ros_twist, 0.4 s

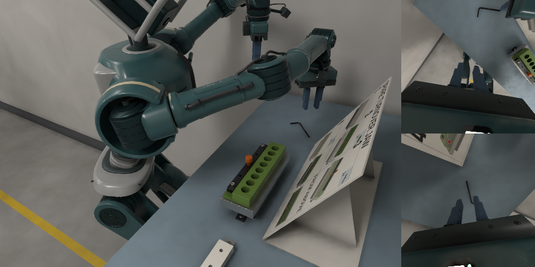R 521 96 111, -1 0 -100, -99 -13 1, 26. L 348 167 249, -1 1 -100, 1 -100 -1, 24. Base. Camera 241 -773 586, -8 83 -55, 100 5 -6

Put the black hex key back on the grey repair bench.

right_twist: {linear: {x: -0.001, y: 0.001, z: 0.113}, angular: {x: 0.00, y: 0.00, z: 0.00}}
right_gripper: {position: 0.026}
left_twist: {linear: {x: 0.000, y: 0.000, z: 0.000}, angular: {x: 0.00, y: 0.00, z: 0.00}}
left_gripper: {position: 0.024}
cmd_vel: {linear: {x: 0.000, y: 0.000}, angular: {z: 0.000}}
